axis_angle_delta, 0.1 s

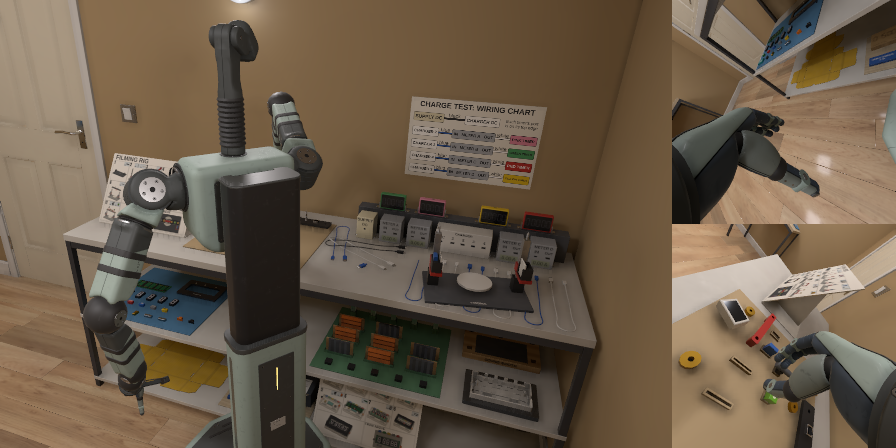R 534 -255 915, 1 1 -100, 85 52 1, 26, tips 13 20 105, 20 59 105, 5 59 105, -8 34 55. L 167 303 527, 1 -2 -100, -100 0 -1, 81, tips 13 10 103, 18 -89 104, 3 -90 105, -11 -90 102. Base. Camera -1066 455 1620, 75 -52 -40, -56 -83 3

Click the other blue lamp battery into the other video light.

right position: 4.9 3.1 -1.9; rotation: 0.00 0.01 1.00 5.0; gripper: 2.6; thumb: 0.0 0.0 0.0; index: 0.0 0.0 0.0; middle: 0.0 0.0 0.0; ring: 0.0 0.0 0.0
left position: 0.0 0.0 0.0; thumb: 0.0 0.0 0.0
